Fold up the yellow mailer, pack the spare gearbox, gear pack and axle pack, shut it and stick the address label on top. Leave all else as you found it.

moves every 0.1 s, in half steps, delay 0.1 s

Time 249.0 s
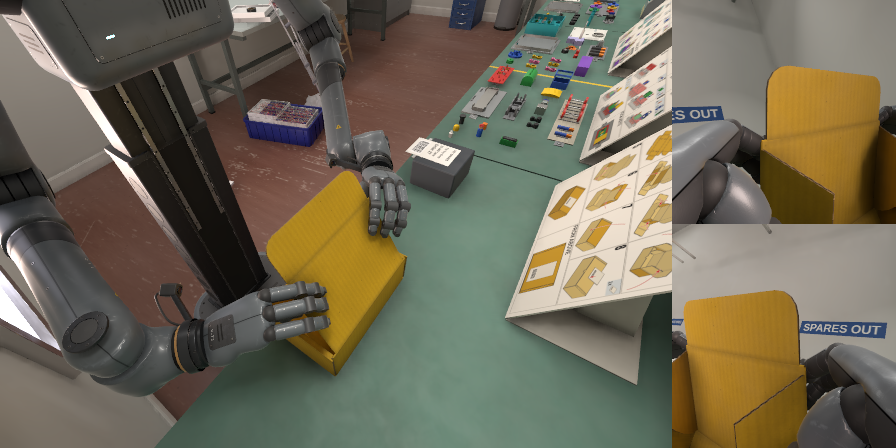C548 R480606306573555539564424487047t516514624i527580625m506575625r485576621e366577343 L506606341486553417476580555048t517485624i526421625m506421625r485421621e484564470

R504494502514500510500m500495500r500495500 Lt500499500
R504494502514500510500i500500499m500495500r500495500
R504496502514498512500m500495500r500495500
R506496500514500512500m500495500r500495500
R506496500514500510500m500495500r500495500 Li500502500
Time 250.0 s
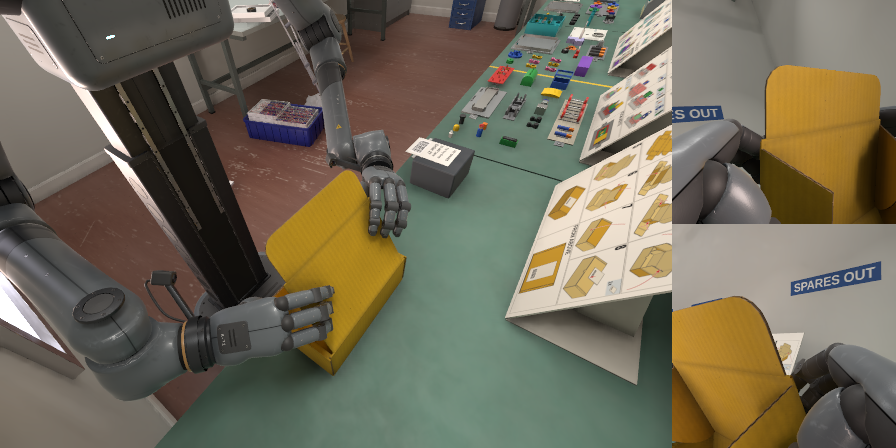C548 R482604307559558556580448470037t516517623i526577624m506565624r486567621e363575335 L506606341485553417476580555048t516485624i527420625m506421625r485421621e484564470

R504498500514498510500t501506500i500497500m500496500r500498500 L518492516508502506500t501499500i500502499
R504498500514498510500i500497500m500495499 L535482533516502512500i500503499
Rt500505500i500497500m500493499r500497500 L537468543524500517500
Rt500506499i500496500m500492498r500497500 L529454543528494517500i500501500
Rt500508499i500496500m500492498 L513444534530488513500t500501500i500499501
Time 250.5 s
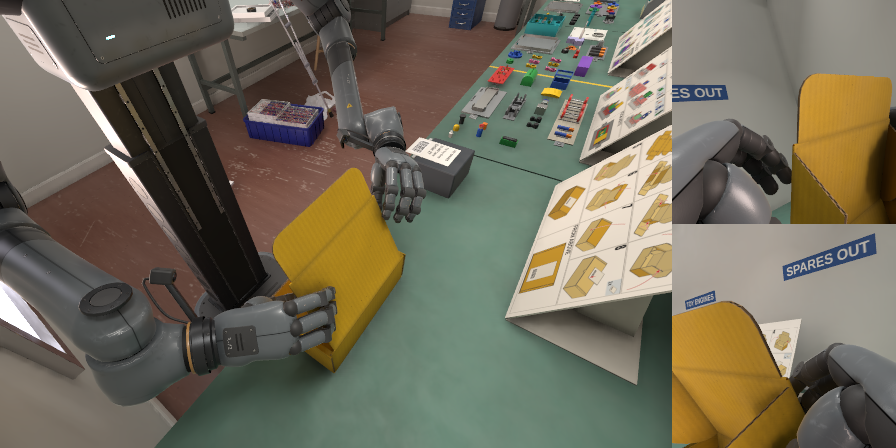C548 R483603307554556562583456467032t517520623i526573624m506564625r486564621e364574332 L513602349480563425468568566046t517485624i526423624m506421625r485421621e490556476

R498502502t500509499i500496500m500491498r500498500 L497442524530482507500i500498501
Rt500510498i500496499r500498500 L484442510526478499500
Rt500510498i500496499m500490497r500497500 L478444499522474493500
Rt501510498i500496499m500489496r500497500 L480450491520470489500
Rt501509498i500496499m500488496 L482456486518470485500
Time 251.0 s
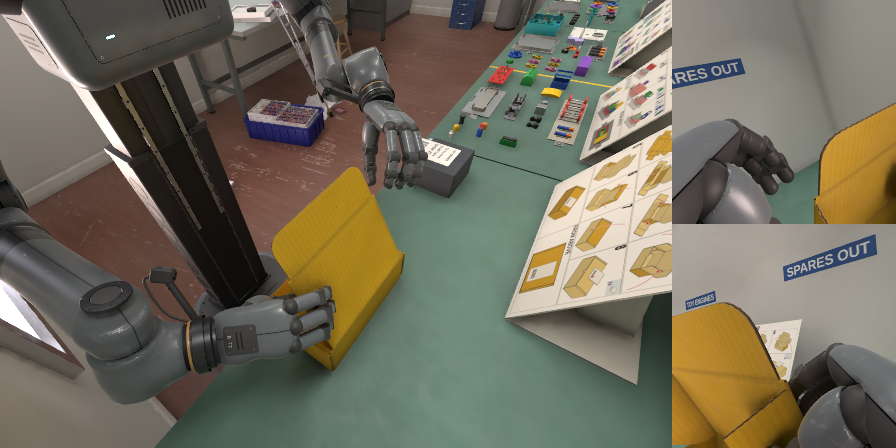C548 R483603307555556562583456467020t516527622i525566623m506561625r486560621e364574332 L511586353492580440453550573048t517486624i526421625m506421625r485421621e479556485

Rt501509498i500496499m500488496r500498500 L485462480516472482500
Rm500489496r500498500 L487468474517472480500
R496504500502500502500t500508499i500498500m500489496r500498500 L487472470515472480500
Ri500498500 L483472466515472480500
Ri500498500m500489496r500498500 L473476453515472480500e463534409
